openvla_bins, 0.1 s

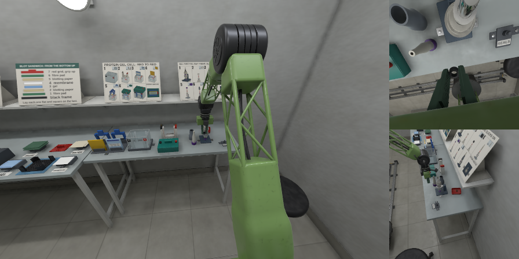R 71 31 960, 0 86 51, 99 -8 12, 19. Base. Camera 1447, 0 -86 -52

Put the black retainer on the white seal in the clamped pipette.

130 111 125 128 128 128 36 128 128 128
